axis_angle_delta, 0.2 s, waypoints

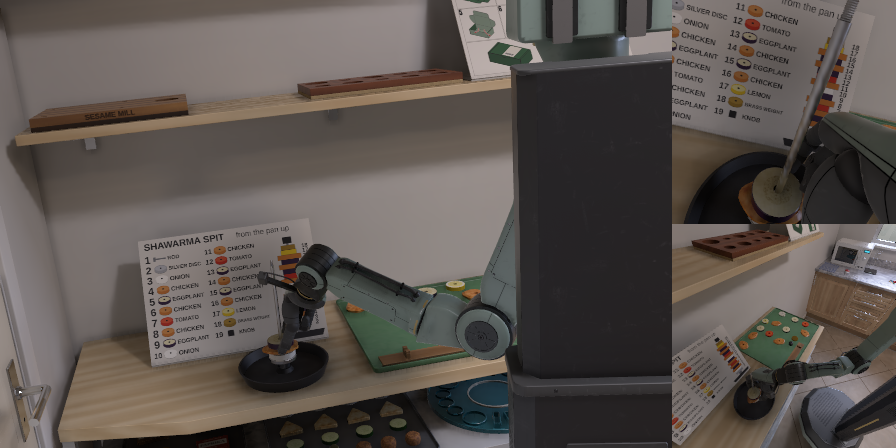R 360 559 956, -3 36 -93, 100 9 0, 40, tips 19 16 142, 20 97 143, 8 52 87, -13 49 77. Base. Camera -1034 226 1617, 95 13 -28, 11 -99 -9

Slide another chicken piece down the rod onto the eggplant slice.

position: 0.8 -3.6 0.5; rotation: 0.37 0.81 -0.45 0.1; gripper: 4.1; thumb: 0.1 -0.1 0.0; index: 0.0 0.0 0.0; middle: 0.0 0.0 0.1; ring: 0.0 -0.1 0.3
base: 0.0 0.0 0.0
